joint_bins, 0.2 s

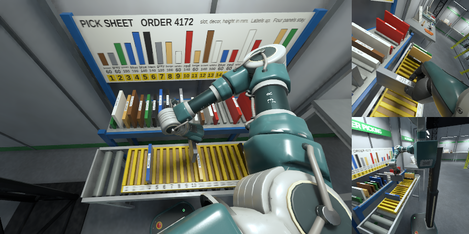R joints 96 47 -126 127 -105 100 19, 362 -245 1029, 15 -7 -99, -40 -92 0, 4, tips 15 33 124, 16 59 126, 7 44 65, -10 42 58, -22 41 52. Torso joints 861. Base. Head -26 52. Camera 120 -38 1575, 55 -27 -79, -44 -90 0

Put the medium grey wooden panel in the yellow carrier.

109 105 133 120 129 124 148 0 128 128 128 128 128 128 128 128 128 128 128 128 128 128 128 128 128 128 128 128 128
